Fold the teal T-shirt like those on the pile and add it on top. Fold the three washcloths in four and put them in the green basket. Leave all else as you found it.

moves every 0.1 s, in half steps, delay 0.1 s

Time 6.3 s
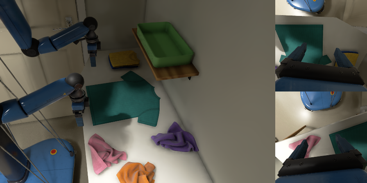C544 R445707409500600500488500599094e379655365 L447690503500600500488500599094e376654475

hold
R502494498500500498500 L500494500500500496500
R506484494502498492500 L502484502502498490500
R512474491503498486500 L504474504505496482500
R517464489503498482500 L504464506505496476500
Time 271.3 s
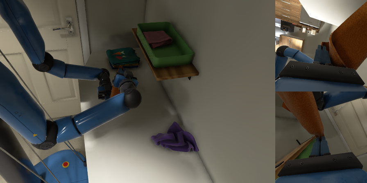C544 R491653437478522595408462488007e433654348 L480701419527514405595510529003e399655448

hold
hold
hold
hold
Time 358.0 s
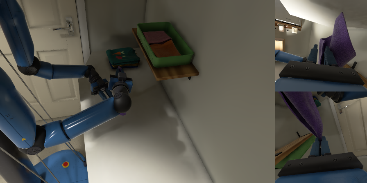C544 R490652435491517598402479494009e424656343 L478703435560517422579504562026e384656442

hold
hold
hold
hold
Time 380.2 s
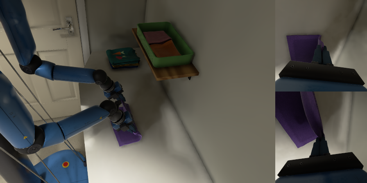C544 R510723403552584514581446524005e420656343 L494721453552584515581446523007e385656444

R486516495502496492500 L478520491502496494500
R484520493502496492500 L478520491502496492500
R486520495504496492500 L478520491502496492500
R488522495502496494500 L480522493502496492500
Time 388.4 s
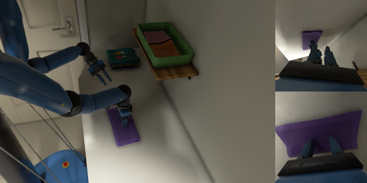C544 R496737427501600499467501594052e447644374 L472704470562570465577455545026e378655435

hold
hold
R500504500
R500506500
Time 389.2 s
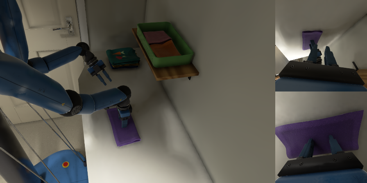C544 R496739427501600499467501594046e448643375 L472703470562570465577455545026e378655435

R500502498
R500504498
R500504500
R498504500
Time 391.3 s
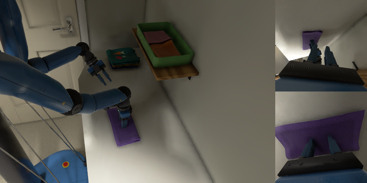C544 R496740427501600500467501594046e448643375 L472703470562570465577454545026e378655435

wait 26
R500506500500500502492
hold
hold
R498506498
R498506498500500500493
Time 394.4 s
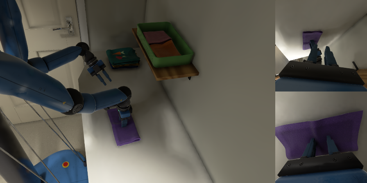C544 R496740427500600500467500594038e449642376 L472703470562570465577454545026e378655435

hold
R498504498500500500494
hold
R498506498498500500492
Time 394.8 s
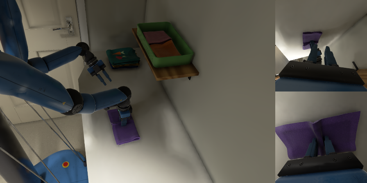C544 R496740427500600500467500594026e448643375 L472703470562570465577454545026e378655435

hold
R498506498500500500493
hold
R498506498500500502493
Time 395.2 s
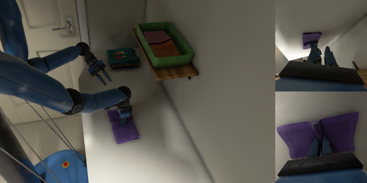C544 R496740427501600500467501594014e448643375 L472703470562570465577454545026e378655435

R498506498500500502493
R498506498500500500495
R498506500500500500495
R498504500500500500495
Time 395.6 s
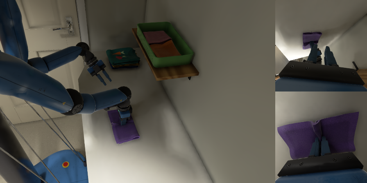C544 R496740427501600500467500594010e449643375 L472703470562570465577454545026e378655435

hold
R498506498
hold
hold
R500494500
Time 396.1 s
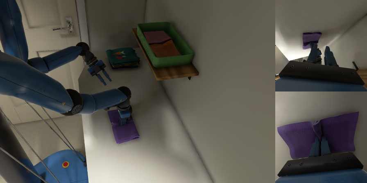C544 R496740427501600500467500594009e448643375 L472703470562570465577454545026e378655435

R498486500
R498474500500500502500
R500462500
R500458500
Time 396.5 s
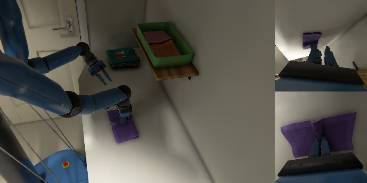C544 R496735427500600500467500594009e446645372 L472704470562571465577455545026e378655435

R498458500
R500456500
R500458500
R500458500
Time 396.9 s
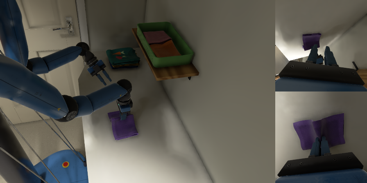C544 R495726427500600500467500594009e444647370 L472703470562570465577454545026e378655435

R500458500500502502500
R500458500
R500458500498502500500
R500458498
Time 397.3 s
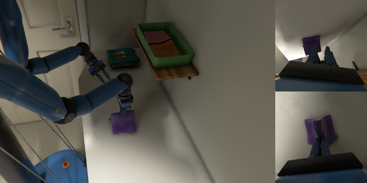C544 R496716427499600500468500595009e443648369 L472703470562570465577455545026e378655435

R500458500500502500500
R502458500504502500500
R502458500506502498500
R502458500508502496500
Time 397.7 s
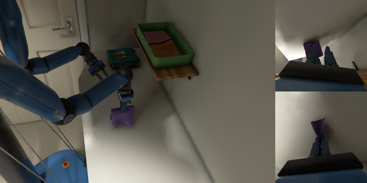C544 R496707427500600502470498595009e442648367 L472703470562570465577455545026e378655435

R500458500508502496500
R502458500508504498500
R502458500510504498500
R502458500510502498500
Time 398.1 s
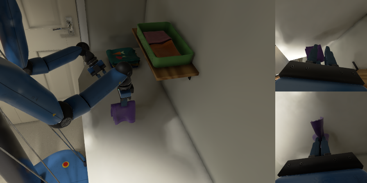C544 R496697427502600508472493596009e440649365 L472703470562570465577455545026e378655435

R502460500508502498500
R502466502508502498500
R500476500506500498500
R500488500
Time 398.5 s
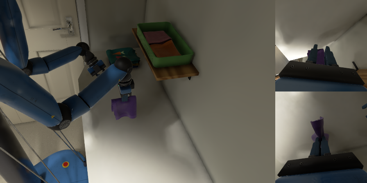C544 R496689427504599515473487595009e440650363 L472703470562570465577455545026e378655435

hold
hold
hold
hold
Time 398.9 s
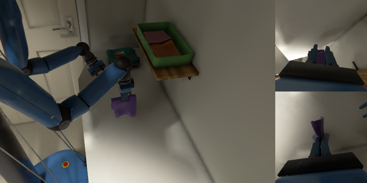C544 R496688427504599515473486595009e440650363 L472703470562570465577455545026e378655435

hold
hold
hold
hold
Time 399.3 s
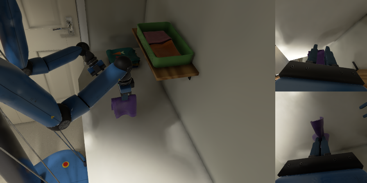C544 R496688427504599515473486595009e440650363 L472703470562570465577455545026e378655435

hold
hold
hold
hold
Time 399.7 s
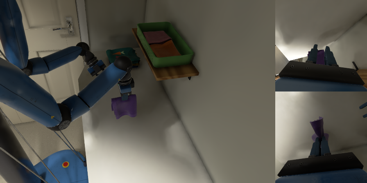C544 R496688428504599515473486595009e440650363 L472703470562571465577455545026e378655435

hold
hold
hold
hold
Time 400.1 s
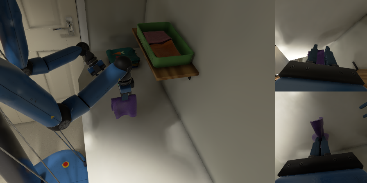C544 R496688427504599515473486595009e440650363 L472703470562570465577455545026e378655435

R500484500504500498500
R502468500508500498500
R502452500510500498500
R502438502514500499500
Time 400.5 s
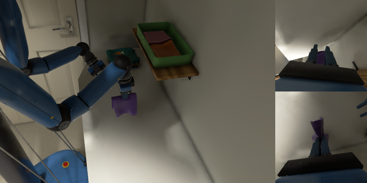C544 R497684428505598519472483595008e440650363 L472703470562570465577455545026e378655435

R504432502516500497500
R504432502516500497500
R504432502514500499500
R504432502514500499500
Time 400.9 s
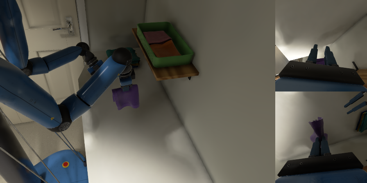C544 R498669428507595530472473592008e442650363 L472703470562570465577455545026e378655435

R504432504516500497500
R508432506516500497500
R512432509514500495500
R514434511514500493500
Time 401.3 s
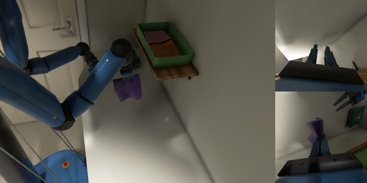C544 R499653429509591541471463588008e445648364 L472703470562570465577455545026e378655435

R515434513514502493500
R517434513514502495500
R515434513514500495500
R515434513514500493500
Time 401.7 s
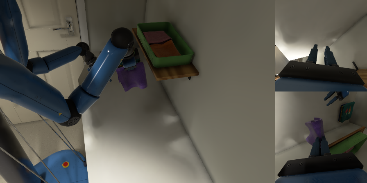C544 R503639432514585550470455584008e451645367 L472703470562570465577455545026e378655435

R515432515514500493500
R513432515514500493500
R511432517512502493500
R511434517512502493500
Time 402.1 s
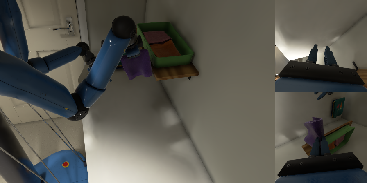C544 R506624435519578559468448579008e457640371 L472703470562570465577455545026e378655435

R511434519512500491500
R513436521512500493500
R521442525510500498500
R531452529508498502500
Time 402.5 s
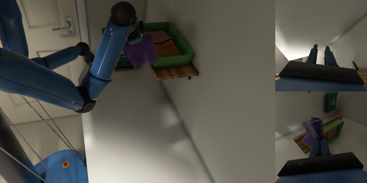C544 R509610439523572565465443575008e463634376 L472703470562570465577455545026e378655435

R540464534506496508500
R544476538503494512500
R546486542501494514500
R544492544499494514500
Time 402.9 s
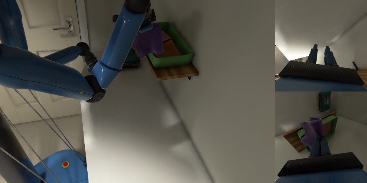C544 R518603447516571568467439572008e472624381 L472703470562571465577455545026e378655435

R542494546499496514500
R540498548499496514500
R538500552499494514500
R534502554501496512500
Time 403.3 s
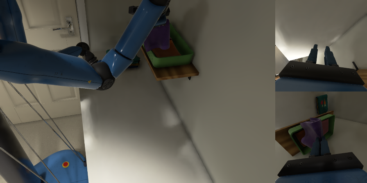C544 R527602458504574568471436571008e479613386 L472703470562571465577455545026e378655435

R531504556500496510500
R529506555500496510500
R527508557500498510500
R525510559500498510500
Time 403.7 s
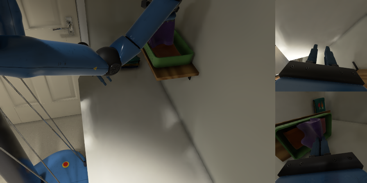C544 R535603472494574567475434571008e484600391 L472704470562571465577455545026e378655435

R519512561502496508500
R515516559504496508500
R508518548504498508500
R502514534502500506500
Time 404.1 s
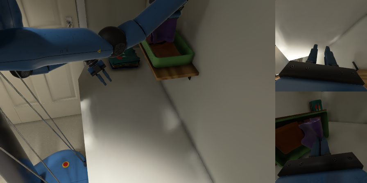C544 R539606484488573568477432569008e486584396 L472704470562571465577455545026e378655435

R499508518502500504500
hold
hold
hold
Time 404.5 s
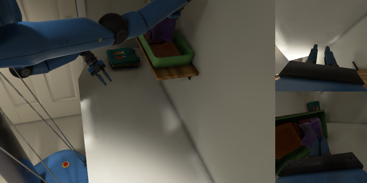C544 R539608487486572568479430569008e486581397 L472704470562570465577455545026e378655435

hold
hold
hold
hold
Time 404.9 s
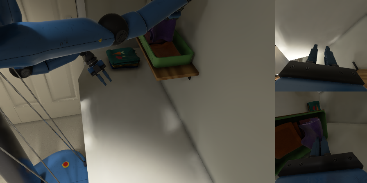C544 R539608487486572568479430569008e486581397 L472704470562571465577455545026e378655435

hold
hold
hold
hold
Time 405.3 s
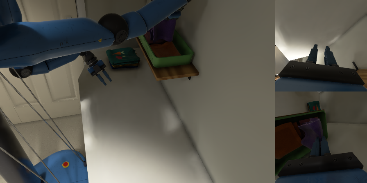C544 R539608487486572568479430569008e486581397 L472703470562570465577455545026e378655435

hold
hold
hold
hold
